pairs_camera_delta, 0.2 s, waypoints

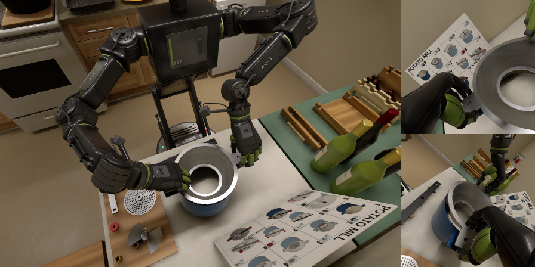R -90 153 595, 2 60 80, 92 -33 22, 48, tips 15 13 124, 21 75 125, 4 77 126, -12 78 121, -28 74 109. L 123 77 644, 0 59 81, -38 -74 55, 35, tips 15 -21 125, 21 -71 126, 4 -71 125, -13 -65 121, -28 -67 109. Base. Camera 759, 0 -58 -81

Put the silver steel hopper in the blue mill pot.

R: position x=+4 y=+1 z=+6 rotation rx=+0.1 ry=-0.4 rz=+0.2 grip=-15 thumb thumb_x=+0 thumb_y=+17 thumb_z=-3 index index_x=+0 index_y=-3 index_z=-1 middle middle_x=+0 middle_y=-1 middle_z=+0 ring ring_x=+0 ring_y=-1 ring_z=+1 little little_x=+0 little_y=+0 little_z=+0 | L: position x=-2 y=+3 z=+5 rotation rx=+0.1 ry=+0.0 rz=+0.4 grip=-15 thumb thumb_x=+1 thumb_y=-14 thumb_z=-3 index index_x=-1 index_y=+9 index_z=-2 middle middle_x=+0 middle_y=+5 middle_z=-2 ring ring_x=+1 ring_y=-1 ring_z=+0 little little_x=+0 little_y=+0 little_z=+0 | base forward=+0 left=+0 turn_left=+0.0
